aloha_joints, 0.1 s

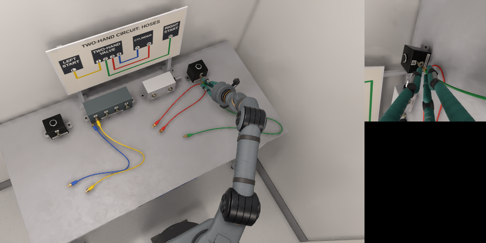R joints 56 -19 74 73 -62 -35 -98, 729 -394 57, 77 1 -64, -31 -87 -39, 17. Torso joints 818. Camera 175 185 1326, 30 -27 -91, -46 -88 11
[0.982, -0.334, 1.291, 1.271, -1.091, -0.610, -1.712, 0.13, 0.818]

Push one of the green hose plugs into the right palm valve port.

[0.986, -0.345, 1.291, 1.282, -1.049, -0.607, -1.749, 0.00, 0.818]
